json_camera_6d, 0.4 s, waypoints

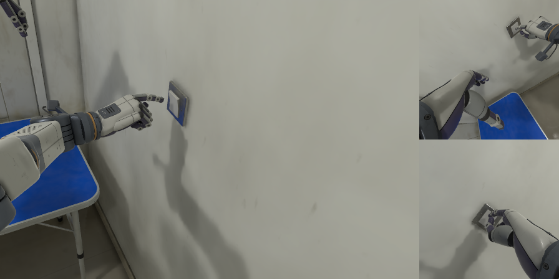R -150 -40 798, 49 31 82, 63 -77 -9, 0, tips 33 78 95, 29 110 121, 6 40 64, -10 38 59, -22 37 55. L -484 -240 744, -16 78 60, -83 23 -51, 96, tips 15 12 123, 21 -106 124, 4 -106 125, -13 -107 122, -28 -104 102. Base. Camera 1687, 16 -78 -60
{"right": {"position": [-0.150, -0.040, 0.798], "rotation": [-0.604, -0.559, 0.569, 0.631, -0.771, -0.087], "gripper": 0.000, "thumb": [0.033, 0.078, 0.095], "index": [0.029, 0.110, 0.121], "middle": [0.006, 0.040, 0.064], "ring": [-0.010, 0.038, 0.059], "little": [-0.022, 0.037, 0.055]}, "left": {"position": [-0.484, -0.240, 0.744], "rotation": [0.539, 0.581, -0.610, -0.827, 0.230, -0.513], "gripper": 0.096, "thumb": [0.015, 0.012, 0.123], "index": [0.021, -0.106, 0.124], "middle": [0.004, -0.106, 0.125], "ring": [-0.013, -0.107, 0.122], "little": [-0.028, -0.104, 0.102]}, "base": [0.000, 0.000, 0.000]}

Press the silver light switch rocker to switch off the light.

{"right": {"position": [-0.140, -0.042, 0.804], "rotation": [-0.603, -0.562, 0.566, 0.622, -0.776, -0.108], "gripper": 0.000, "thumb": [0.033, 0.077, 0.094], "index": [0.029, 0.110, 0.121], "middle": [0.005, 0.041, 0.064], "ring": [-0.010, 0.038, 0.059], "little": [-0.022, 0.037, 0.055]}, "left": {"position": [-0.483, -0.239, 0.743], "rotation": [0.539, 0.581, -0.610, -0.827, 0.230, -0.512], "gripper": 0.096, "thumb": [0.015, 0.012, 0.123], "index": [0.021, -0.106, 0.124], "middle": [0.004, -0.106, 0.125], "ring": [-0.013, -0.107, 0.122], "little": [-0.028, -0.104, 0.102]}, "base": [0.000, 0.000, 0.000]}
